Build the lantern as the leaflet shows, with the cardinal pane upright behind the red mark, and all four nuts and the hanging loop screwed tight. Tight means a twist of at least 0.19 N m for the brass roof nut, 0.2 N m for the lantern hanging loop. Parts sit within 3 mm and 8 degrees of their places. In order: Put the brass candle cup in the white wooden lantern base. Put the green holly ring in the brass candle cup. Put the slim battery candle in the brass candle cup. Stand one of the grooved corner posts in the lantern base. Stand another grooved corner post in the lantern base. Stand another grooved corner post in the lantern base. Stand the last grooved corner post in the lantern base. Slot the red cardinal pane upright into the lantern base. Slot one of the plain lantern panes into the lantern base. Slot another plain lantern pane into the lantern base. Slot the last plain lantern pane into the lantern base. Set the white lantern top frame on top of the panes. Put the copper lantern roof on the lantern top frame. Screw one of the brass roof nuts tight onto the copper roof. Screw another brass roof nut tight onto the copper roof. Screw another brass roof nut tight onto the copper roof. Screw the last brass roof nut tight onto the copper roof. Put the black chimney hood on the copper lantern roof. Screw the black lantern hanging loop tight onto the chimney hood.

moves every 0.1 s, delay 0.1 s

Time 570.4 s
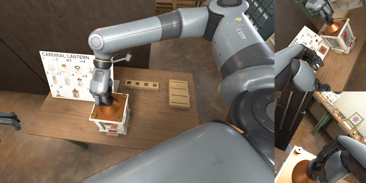C558 R467617318499600499465499406015t517532622i525561624m506567623r487540565e556546335 L390607278499600500439499421044t517484623i526423625m506423625r487460566e386529181 E477557

Rt504532485m500488495r500500497
Rt505533484i498479491m500486495r500500497
R498500499500500500500
Rr500500497
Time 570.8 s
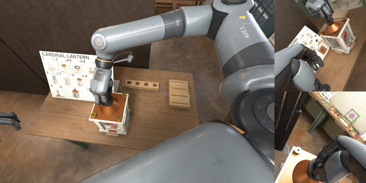C558 R468617318499600498463498407012t516534622i525559624m506566622r487540562e557545334 L390607278499600500439499421044t517484623i526423625m506423625r487460566e386529181 E477557

Rr500500497
Rt504522491i499490496m500491497r500500499
R497500499t501506499i500499500m500498500r500500501
R497499499t501500500i500503501m500501500r500500502
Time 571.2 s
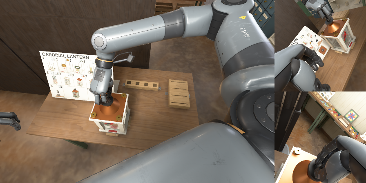C558 R468617318499600498463498407012t516533622i524557623m506566623r487540560e557546334 L390607278499600500439499421044t517484623i526423625m506423625r487460566e386529181 E477557

R497499499501499500500t501499500i500504501m500502500
R497499500501497500500t501499499i500504500m500502499
R498499500501493500500t500499499i500504500m500503500
R498499500500490500500t500493500i501510500m500507501r500500502
